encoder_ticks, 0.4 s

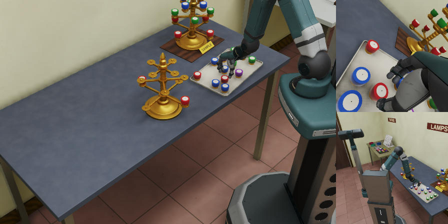R joints 63 33 136 -26 0, 268 -379 65, 0 1 -100, 45 -89 -1, 44, tips 15 17 124, 23 76 125, 6 76 125. Torso joints 631. Base. Camera 755 1187 1240, -10 -74 -66, -99 14 0
2767,2429,3597,1749,2048,44,15,17,124,23,76,125,6,76,125,631,0,0,2048

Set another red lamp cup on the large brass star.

2769,2445,3592,1737,2046,44,15,17,124,23,76,125,6,77,125,630,0,0,2048
